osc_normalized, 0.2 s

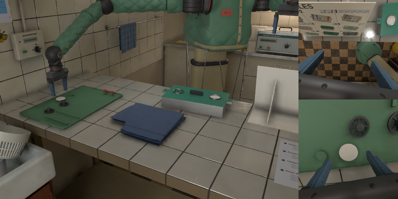R 289 -1071 59, 0 0 -100, 81 -59 0, 82. L 657 4 397, 0 0 -100, -81 -59 0, 110. Base. Camera 1707 -849 589, -90 18 -40, 20 98 0

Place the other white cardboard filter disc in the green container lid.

[-0.010, -0.007, -0.065, 0.000, 0.000, 0.000, -0.13, 0.000, 0.000, 0.000, 0.000, 0.000, 0.000, -1.00, 0.000, 0.000, 0.000]
